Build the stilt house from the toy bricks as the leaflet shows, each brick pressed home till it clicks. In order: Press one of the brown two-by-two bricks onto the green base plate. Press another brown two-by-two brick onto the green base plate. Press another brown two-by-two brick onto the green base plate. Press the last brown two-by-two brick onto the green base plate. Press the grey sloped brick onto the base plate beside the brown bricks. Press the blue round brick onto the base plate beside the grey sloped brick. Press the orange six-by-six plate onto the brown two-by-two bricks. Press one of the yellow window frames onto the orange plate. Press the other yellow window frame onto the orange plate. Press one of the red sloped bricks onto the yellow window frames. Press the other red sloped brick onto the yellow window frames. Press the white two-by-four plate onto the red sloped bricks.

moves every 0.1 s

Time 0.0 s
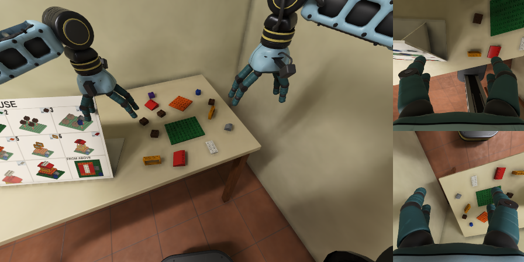C549 R544571340500600500401500489112t519434631i519566631m481566631r481434631e600529289 L439585340500600500599500511111t519566631i519434631m481434631r481566631e399541276 E494548

R500499499 L500499499
E510500
E534501
E561501
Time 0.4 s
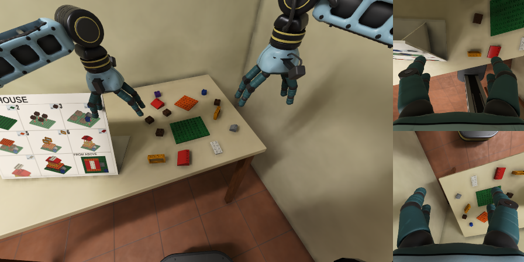C549 R552570337500600500400500496112t519434631i519566631m481566631r481434631e604529282 L447585344500600500600500504111t519566631i519434631m481434631r481566631e402541283 E498548

E577502
E569501
hold
hold
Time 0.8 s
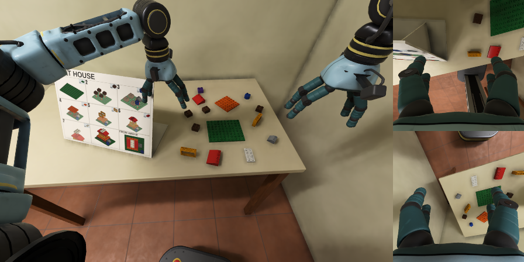C549 R579570321500600500402500522112t519434631i519566631m481566631r481434631e615529254 L479585355500600500597500478111t519566631i519434631m481434631r481566631e420541308 E513549

hold
hold
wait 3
L497495487500501500500t500490500i500510500m500510500r500490500
L493489474500502500500t500488500i500512500m500512500r500488500
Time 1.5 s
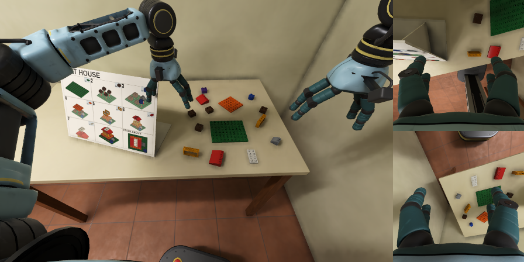C549 R580570320500600500403500524112t519434631i519566631m481566631r481434631e615529253 L481585355500600500597500476111t519564631i519436631m481436631r481564631e421541308 E514549

L489481458500504500500t500489500i500511500m500511500r500489500
L485475447500505500500t500494501i500510502m500510502r500490502
L484472439500505500500t500498500i500503500m500503500r500497500
L482471435500506500500t500491501i500513501m500513501r500487501e470493478
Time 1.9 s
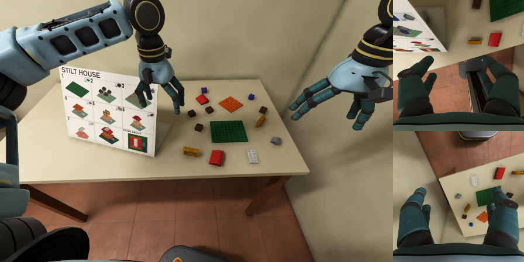C549 R580570320500600500403500524112t519434631i519566631m481566631r481434631e615529253 L477578340500600501596500472088t519553632i519448632m481448632r481552632e412540304 E514549

R500500499 L482470433499506500500t500500499i500499499m500499499r500501499e472492477
L482471432499506500500t500493500i500510500m500510500r500490500e475492477
L482473432498506501500t500504499i500494499m500494499r500506499e475494477
L482478433499506501500i500495499m500495499r500505499
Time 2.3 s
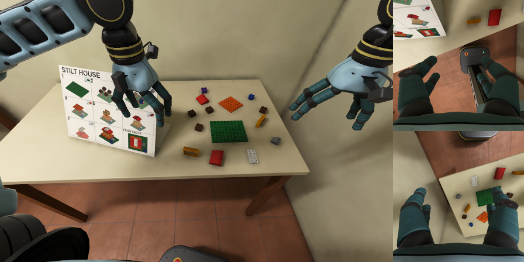C549 R580570320500600500403500524112t519434631i519566631m481566631r481434631e615529253 L472569320501600502594500465077t519548632i519454632m481454632r481546632e402538296 E514549

L484488442498505501500
L487498453498504500500
L492503470t500501500
hold
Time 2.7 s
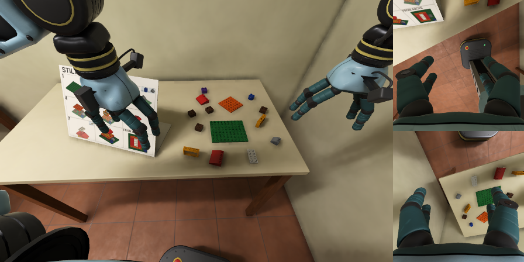C549 R580570320500600500403500524112t519434631i519566631m481566631r481434631e615529253 L468567304500600501592500461088t519552631i519448631m481448631r481552631e397538290 E514549

hold
hold
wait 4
L500499498
hold
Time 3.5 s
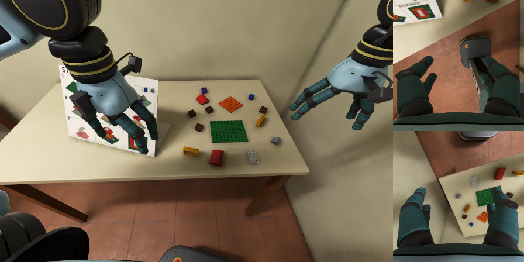C549 R580570320500600500403500524112t519434631i519566631m481566631r481434631e615529253 L467567302500600500592500461089t519553631i519448631m481448631r481552631e396538290 E514549

hold
hold
hold
B505500504
B515500511
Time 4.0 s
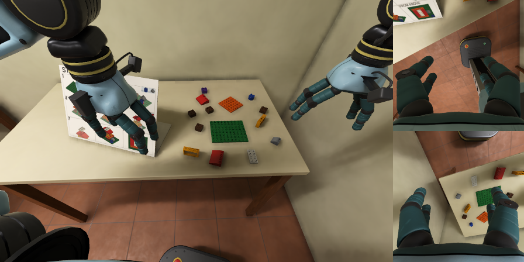C549 R580570320500600500403500524112t519434631i519566631m481566631r481434631e615529254 L467567302500600500592500461089t519553631i519448631m481448631r481552631e397538290 E514549

B527500519
B536499526
B544499531
B550500536
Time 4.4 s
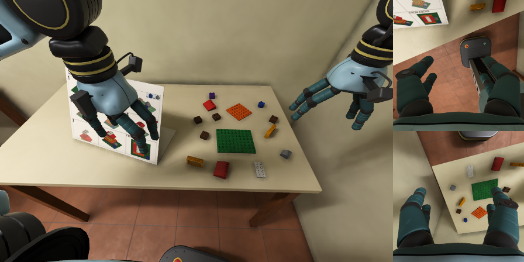C549 R580571320500600500403500524112t519434631i519566631m481566631r481434631e615529254 L467567302500600500592500461089t519553631i519448631m481448631r481552631e397538290 E514549

B554501538
B555501540
B554500539
B551500537
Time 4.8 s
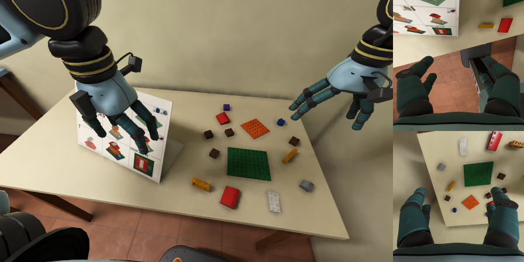C549 R580571320500600500403500524112t519434631i519566631m481566631r481434631e615529253 L467567302500600500592500461089t519553631i519448631m481448631r481552631e396538289 E514549

B545500532
L499499497 B537500527
B528500521
L499499496501500500500 B519500514
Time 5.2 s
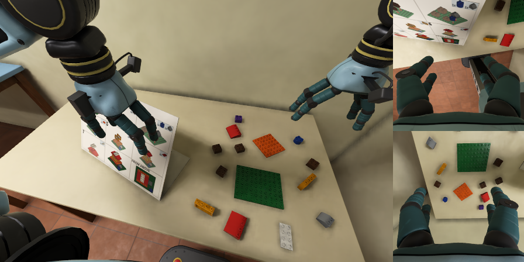C549 R580571319500600500403500524112t519434631i519566631m481566631r481434631e615529252 L467567301500600499592499461089t519553631i519448631m481448631r481552631e396538288 E514549

hold
hold
hold
hold
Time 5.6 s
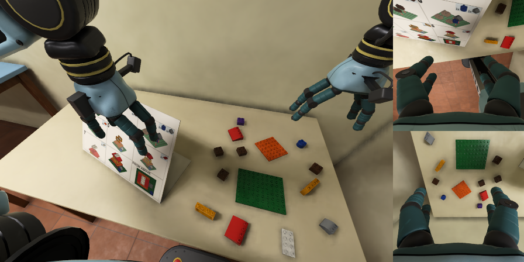C549 R580570320500600500403500524112t519434631i519566631m481566631r481434631e615529253 L467567302500600500592500461089t519553631i519448631m481448631r481552631e396538290 E514549

hold
hold
hold
hold
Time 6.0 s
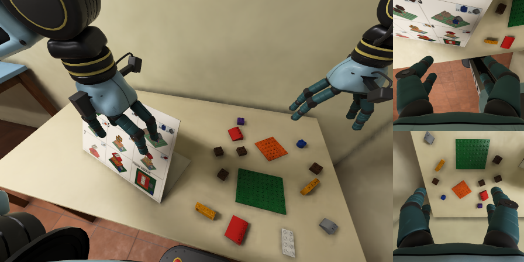C549 R580571320500600500403500524112t519434631i519566631m481566631r481434631e615529253 L467567302500600500592500461089t519553631i519448631m481448631r481552631e396538289 E514549

hold
R495510503500494500500t500512500i500488500m500488500r500512500
R489521508500486500500
R481536515500477500500t500511500i500489500m500489500r500511500
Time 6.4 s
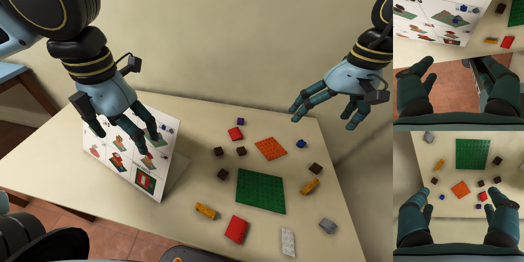C549 R579573321500600500402500518098t519443632i519558632m481558632r481442632e614530255 L467567302500600500592500461089t519553631i519448631m481448631r481552631e396538290 E514549

R475546519500470500500t500510499i500490499m500490499r500510499
R471553522501466500500t500511500i500490500m500490500r500510500
R469556523501464500500t500511500i500489500m500489500r500511500
R468558523501463501500t500512500i500489500m500489500r500511500
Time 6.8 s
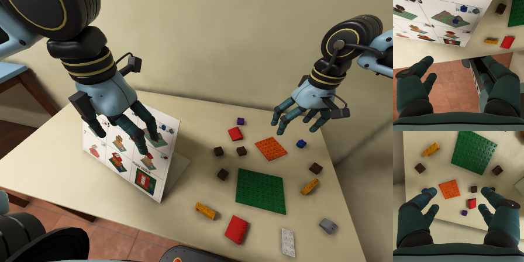C549 R571588328500600499401500484075t519456631i519546631m481546631r481454631e611535263 L467567302500600500592500461089t519553631i519448631m481448631r481552631e396538290 E514549

R468558523501462501500t500511500i500489500m500489500r500511500
R468559523501462501500t500512500i500489500m500489500r500511500
R469559523501462500500t500511500i500489500m500489500r500511500
R470559522501462500500t500505500i500490500m500490500r500510500
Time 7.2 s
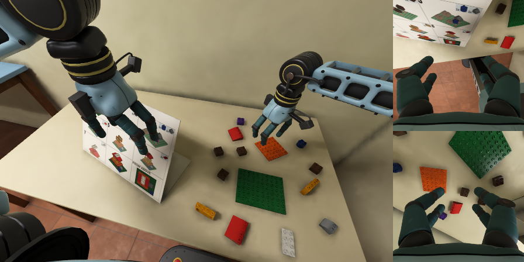C549 R561607335500600499416499446048t519469631i519534632m481534632r481466632e603543273 L467567302500600500592500461089t519553631i519448631m481448631r481552631e396538290 E514549

R472558520501463500500t500504500i500495500m500495500r500505500
R477552516501468501500i500498499m500498499r500502499
R483544512501474501500t500506498i500493498m500493498r500507498
R490529507502483500500t500501500i500498500m500498500r500502500
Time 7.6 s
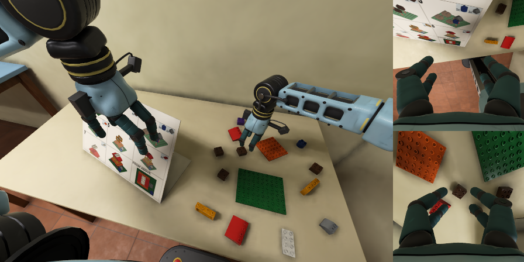C549 R553624341500600499441499419038t519474631i519528631m481528631r481472631e595553279 L467567302500600500592500461089t519553631i519448631m481448631r481552631e397538289 E514549

Rt500499500
hold
hold
hold
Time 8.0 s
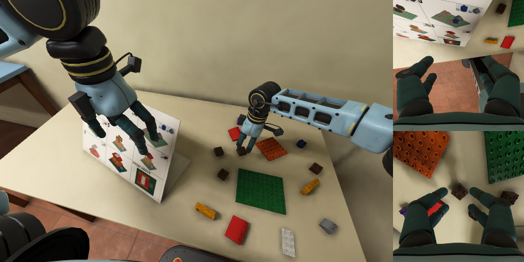C549 R551628342500600500448500415038t519473631i519527631m481527631r481473631e593555280 L467567302500600500592500461089t519553631i519448631m481448631r481552631e397538290 E514549

hold
hold
R501499498
hold
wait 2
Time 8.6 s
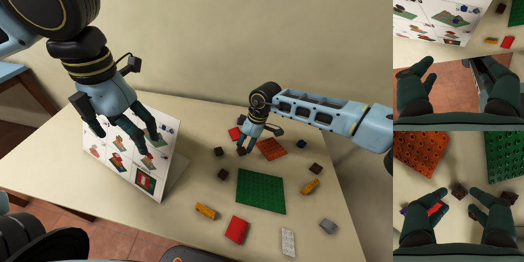C549 R552628342500600500448500415038t519473631i519527631m481527631r481473631e593555280 L467567302500600500592500461089t519553631i519448631m481448631r481552631e397538290 E514549

R497507499t500505500i500494500m500494500r500506500
R494515500500499500500
R494524500t500505500i500494500m500494500r500506500e490510505
R496527500t500505500i500494500m500494500r500506500
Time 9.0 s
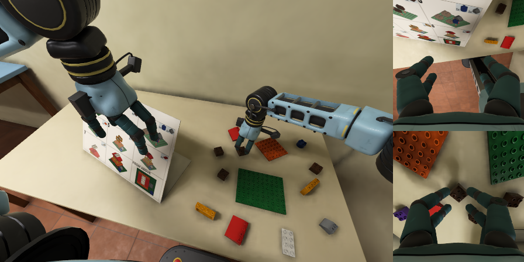C549 R550633343500600500449500414027t519478631i519521631m481521631r481478631e592557281 L467567302500600500592500461089t519553631i519448631m481448631r481552631e397538290 E514549

R498524500t500505500i500494500m500494500r500506500
R499518499t500505500i500494500m500494500r500506500
R500511499t500505500i500494500m500494500r500506500
Rt500505500i500494500m500494500r500506500
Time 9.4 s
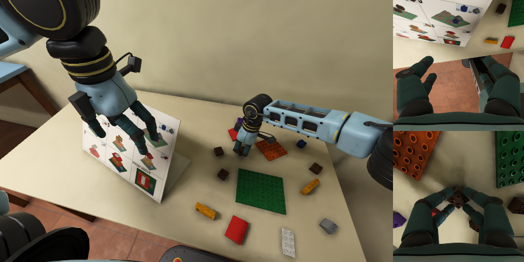C549 R550639343500600500449500414014t519484631i519515631m481515631r481485631e590559282 L467567302500600500592500461089t519553631i519448631m481448631r481552631e397538290 E514549

Rt500505500i500494500m500494500r500506500
Rt500505500i500499500m500494500r500501500
Rt500504498i500491496m500492496r500508496
Rt500509495i500483492m500484492r500517492
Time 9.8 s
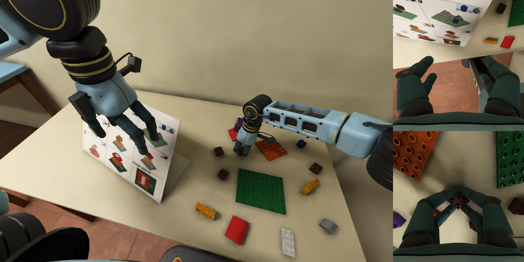C549 R550639343500600500449500414009t519487631i519513631m481512631r481487631e590560282 L467567302500600500592500461089t519553631i519448631m481448631r481552631e397538290 E514549

Rt500514493i500476488m500478488r500524488
Rm500480489r500521489
R500495498i500478489m500482491
R500487497500503500500t499512495
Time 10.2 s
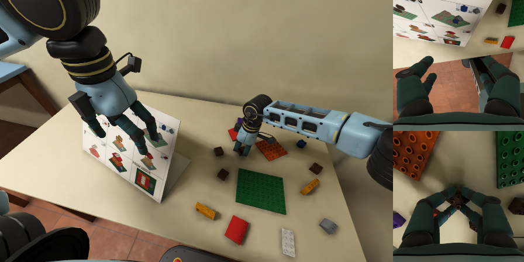C549 R550639342500600500449500414007t520488630i519512631m481509630r481490630e590560282 L467567302500600500592500461089t519553631i519448631m481448631r481552631e397538289 E514549

R500480490500507500500
R500477478500513500500
R500480465500517501500
R500486455500521501500
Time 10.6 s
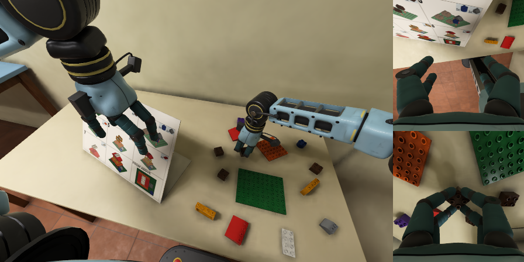C549 R549632336500600501437501422007t520488630i519511631m481509630r481490630e595555279 L467567302500600500592500461089t519553631i519448631m481448631r481552631e397538289 E514549

R500492449499522501500
R500497446499523500500
R500503450499522500500
R500508456499520500500
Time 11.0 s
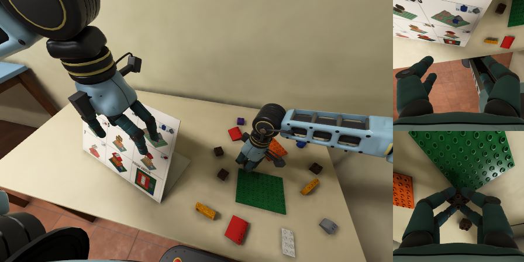C549 R549632320500600501420501439007t520489630i519511631m481509630r481490630e604552274 L467567302500600500592500461089t519553631i519448631m481448631r481552631e396538290 E514549

R500510468499515500500
R500508480499509500500
hold
hold
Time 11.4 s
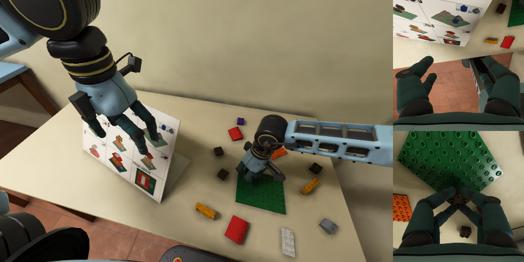C549 R549634314500600500414500448006t520489630i519511631m481509630r481490630e607552271 L467567302500600500592500461089t519553631i519448631m481448631r481552631e396538290 E514549

hold
hold
R500503501499500501500e496499503
R500506502498500502500e495501504
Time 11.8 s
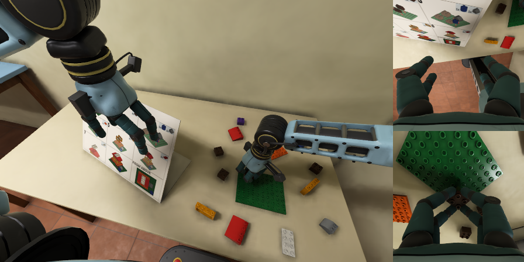C549 R549635314500600500414500448006t520489630i519511631m481509630r481490630e607552271 L467567302500600500592500461089t519553631i519448631m481448631r481552631e396538290 E514549

R499506502e497503503
R500504501i501478488m501483491r501519490
R500503499
R500503499
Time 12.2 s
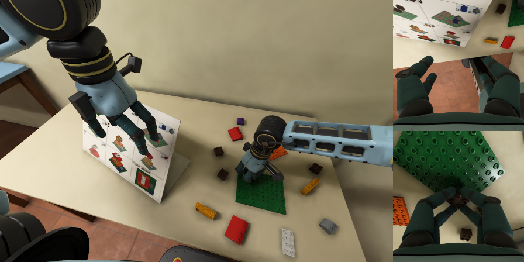C549 R549637314499600498414498448006t520489630i519511631m481509630r481490630e606553272 L467567302500600500592500461089t519553631i519448631m481448631r481552631e396538290 E514549

R500503499i501479488m501483491r501519490
R500503499t498512495i501479489m501483491r501520490
Ri501479489m501483491r501520490
Ri501479489m501482491r501520490
Ri501479489m502482491r502520490
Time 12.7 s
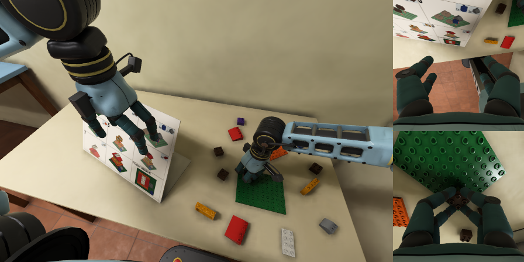C549 R549637315499600498414498448006t520489630i519511630m481509630r481489630e606553272 L467567302500600500592500461089t519553631i519448631m481448631r481552631e397538290 E514549

Ri502479489m502482491r502520490
Ri502479489m502482491r502520490
Ri502479489m502482491r502520490
R500502499i502479489m502482491r502520490
R500505499500501500500i502479489m502482491r502520490
R500507499i502479489m502482491r502520490
R500509499i502479489m502482491r502520490
R500509499i502479489m502482491r502520490
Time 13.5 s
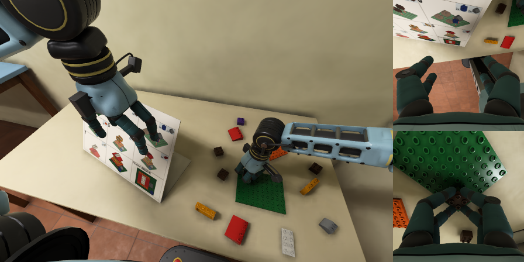C549 R549638315499600499414498449006t520489630i519511630m481509630r481489630e606554273 L467567302500600500592500461089t519553631i519448631m481448631r481552631e397538290 E514549

R500508499i502479489m502483491r502520490
Ri502479489m502483491r502520490
Rt499512495m500481490
R501507499
R501503499
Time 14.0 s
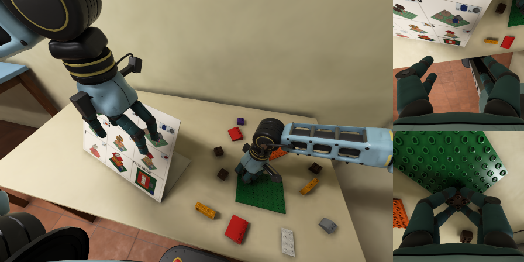C549 R549639315499600499414498449005t520489630i519511630m481509630r481490630e606554273 L467567302500600500592500461089t519553631i519448631m481448631r481552631e397538290 E514549

R501502499
hold
R500502499
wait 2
R500501499t499506498i500489496m500490496r500511496
R500500499t500501500i500501500m500501500r500501500
Rt500498500i500502500m500502500r500498500
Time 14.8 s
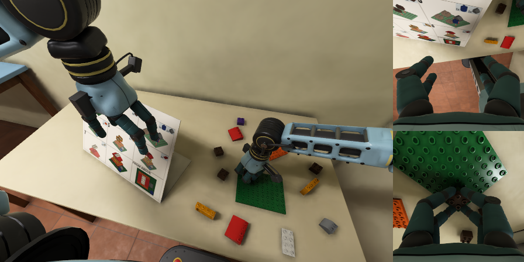C549 R549638315499600499414498449007t520488630i519512631m481510630r481489631e606554272 L467567302500600500592500461089t519553631i519448631m481448631r481552631e397538290 E514549

R500499499t500496500i500504500m500504500r500496500
R500492499t499489500i500511500m500511500r500488500
R500483500500499500500t499484500i500515500m500517500r500484500
R497472503500496499500t499488501m500514501
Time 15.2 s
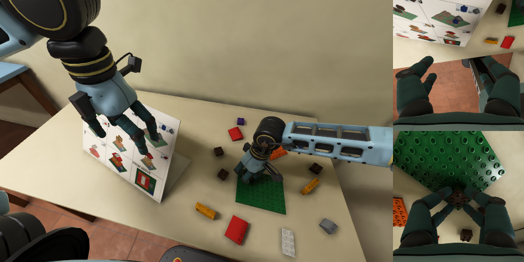C549 R549636315499600498414498449026t520478630i519521631m481520631r481479631e606553272 L467567302500600500592500461089t519553631i519448631m481448631r481552631e396538290 E514549

R492466509500492499500t499495501i500506500m500507500r500493500
R481468521501486499500m500502500r500499500
R472475532501482500500
R465484540501479500500
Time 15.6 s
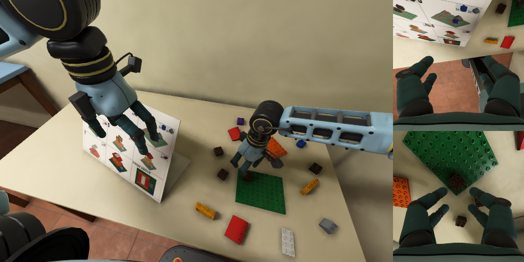C549 R544627320500600499421499439038t519473631i519527631m481527631r481473631e602550275 L467567302500600500592500461089t519553631i519448631m481448631r481552631e396538290 E514549

R462491544501478500500
R461496545501477500500
R462501543501478500500
R468507536502480500500
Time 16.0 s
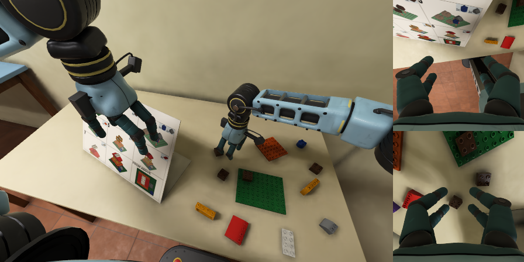C549 R532625334500600498438499421038t519473631i519527631m481527631r481473631e586552283 L467567302500600500592500461089t519553631i519448631m481448631r481552631e397538290 E514549

R476512527502484501500
R485511517502489501500
R493507508
hold
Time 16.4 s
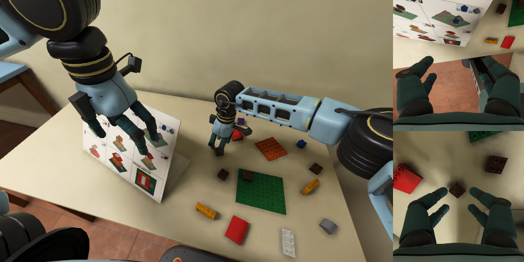C549 R526628342500600499450499413038t519473631i519527631m481527631r481473631e577556286 L467567302500600500592500461089t519553631i519448631m481448631r481552631e397538289 E514549

hold
hold
R501509500t500505500i500495500m500496500r500504500
R501517501
